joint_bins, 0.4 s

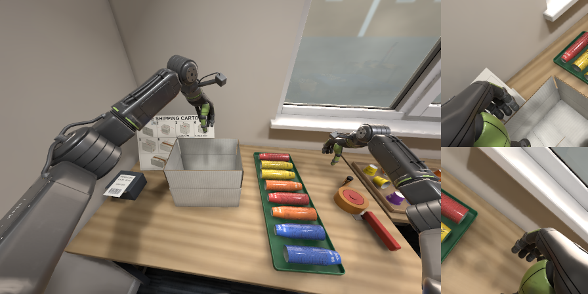R joints 59 57 -39 54 62 -63 0, 591 -568 148, -2 -1 -100, 98 -22 -2, 66, tips 15 6 124, 21 87 125, 4 87 125, -13 88 122, -27 90 109. L joints 94 7 -64 56 69 -86 27, 614 -1 329, -18 -3 -98, -93 34 16, 46, tips 15 -16 124, 21 -77 125, 4 -77 125, -13 -78 122, -27 -80 109. Torso joints 415. Base. Head -5 38. Camera 110 -10 617, 79 -6 -62, -8 -100 0

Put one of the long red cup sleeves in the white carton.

129 127 127 129 126 127 130 176 128 128 128 128 128 128 128 128 128 128 128 128 128 128 128 127 129 128 127 129 129 126 122 128 128 128 128 128 128 128 128 128 128 128 128 128 128 128 128 132 136 130 128 128
